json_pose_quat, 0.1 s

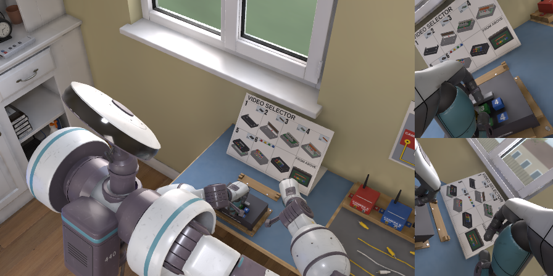R 598 -249 195, 47 -2 -88, 67 65 35, 10, tips 24 37 133, 26 80 136, 9 54 93. L 534 -61 68, 12 1 -99, -99 -10 -12, 10, tips 24 -37 133, 26 -80 135, 9 -54 93. Base. Camera -398 -633 1549, 56 43 -71, 60 -80 -1
{"right": {"position": [0.598, -0.249, 0.195], "rotation": [0.224, 0.406, 0.881, 0.094], "gripper": 0.010, "thumb": [0.024, 0.037, 0.133], "index": [0.026, 0.080, 0.136], "middle": [0.009, 0.054, 0.093]}, "left": {"position": [0.534, -0.061, 0.068], "rotation": [0.044, -0.741, 0.668, -0.043], "gripper": 0.010, "thumb": [0.024, -0.037, 0.133], "index": [0.026, -0.080, 0.135], "middle": [0.009, -0.054, 0.093]}, "base": [0.000, 0.000, 0.000]}

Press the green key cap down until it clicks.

{"right": {"index": [0.026, 0.080, 0.135]}, "left": {"position": [0.533, -0.061, 0.072], "gripper": 0.011, "thumb": [0.024, -0.036, 0.133], "index": [0.026, -0.081, 0.135], "middle": [0.009, -0.055, 0.092]}}
